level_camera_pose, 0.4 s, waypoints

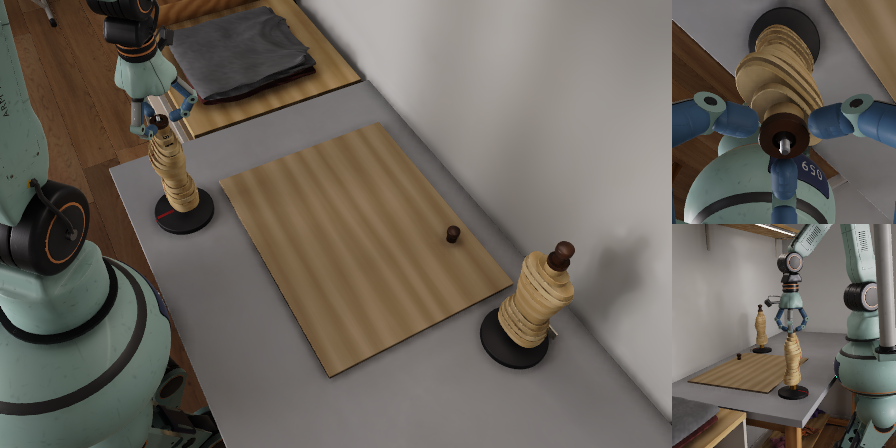R -289 716 757, 0 100 1, 73 0 -69, 35, tips 0 -26 131, 22 13 131, -22 13 131. Base. Camera 961, 2 80 60, 100 -2 0
R428679439500600501573500431035t500500500i500500500m500500500 B500500500

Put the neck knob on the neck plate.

R428677439501600501572500431039t500498501i502501501m498501501 B499500500
